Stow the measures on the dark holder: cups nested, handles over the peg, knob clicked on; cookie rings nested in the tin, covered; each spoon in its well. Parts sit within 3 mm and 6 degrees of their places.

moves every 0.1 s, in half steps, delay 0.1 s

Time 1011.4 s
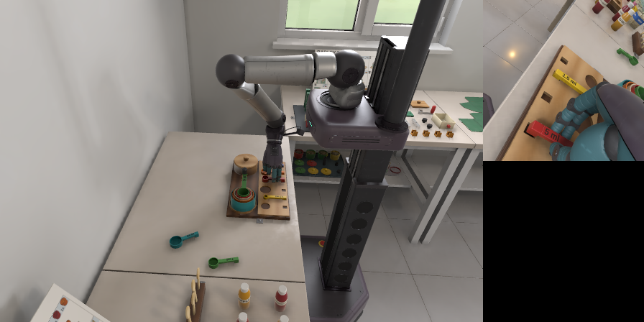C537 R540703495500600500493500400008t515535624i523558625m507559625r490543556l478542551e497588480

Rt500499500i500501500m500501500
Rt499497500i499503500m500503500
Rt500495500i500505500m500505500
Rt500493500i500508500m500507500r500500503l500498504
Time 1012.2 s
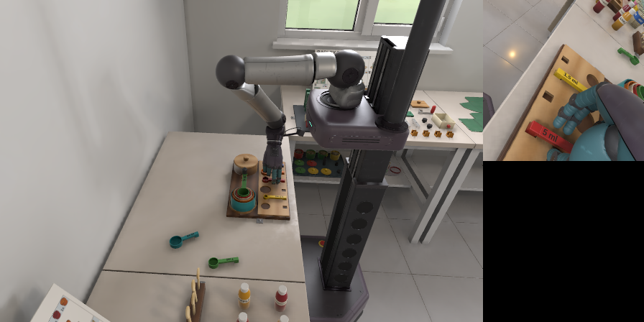C537 R540704495500600500493500400025t515527624i523567625m506567625r490541562l478540556e497589480

Rr500500502l500500502
Rr500500502l500500502
hold
Rr500499501
Rr500499501
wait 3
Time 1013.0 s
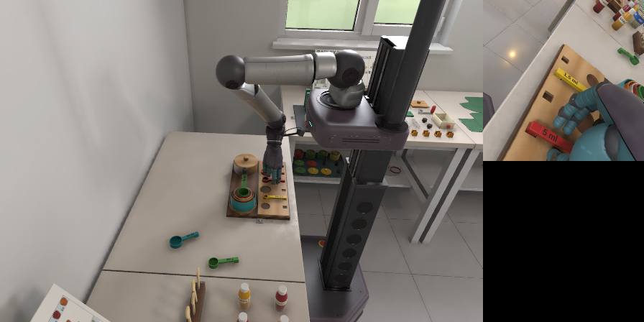C537 R540704495500600500493500400025t515527624i523567625m506567625r490540565l478539559e497589480

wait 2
R502480499t500498500i500502500m500502500
R501460493
R489438474
R480424450500498500500t500501500i500499500m500499500
R463424420500494500500t501506499i500497499m500497499r500500499e526394407
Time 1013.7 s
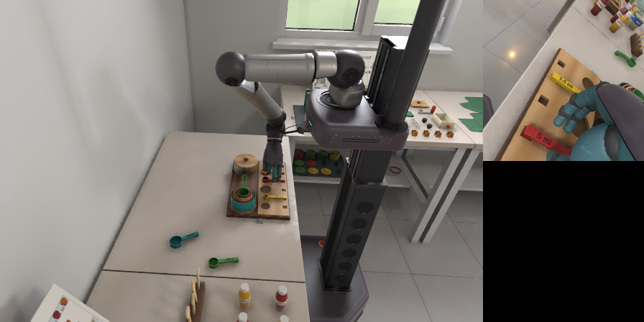C537 R540700494500600500493500400029t515525624i523569625m506569625r490540566l478539559e497585479

R453430396500492500500t500500501i501500500m499500500r500500501e540388387
R445442380500490500500t500499500i501500500m500500501e553390381
R442454368500490500500i500501501m500501501r500500501e563398384
R440466364498488501500e566408394
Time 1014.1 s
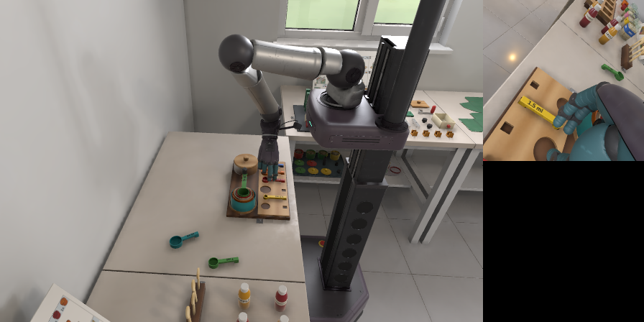C537 R534690483500600500495500400025t515527624i524567625m506567625r490540566l478539559e502568464

R437474364498488501500
R437484362498488501500
R437490362500490500500
R436498360500490500500
